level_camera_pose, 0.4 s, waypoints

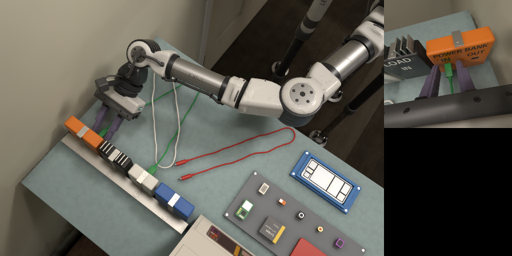R -177 890 316, -47 61 -64, -80 0 60, 30. Camera 944, 5 94 35, 100 -5 0
R456723329453561436420500560030

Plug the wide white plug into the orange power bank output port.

R462714338445563445430500571030
